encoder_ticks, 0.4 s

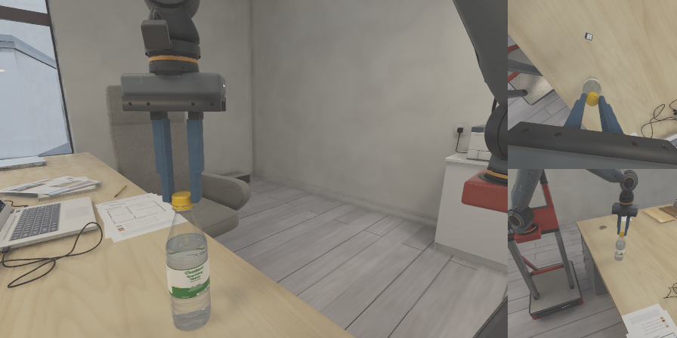R joints -61 31 84 0 64 104, 383 569 219, 1 1 -100, 68 73 2, 30. Torso joints 562. Camera 35 721 337, 75 -62 -22, -64 -77 -1
1357,2401,3003,2043,2778,3232,30,562

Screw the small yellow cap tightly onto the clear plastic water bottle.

1359,2414,3017,2047,2759,3375,0,561
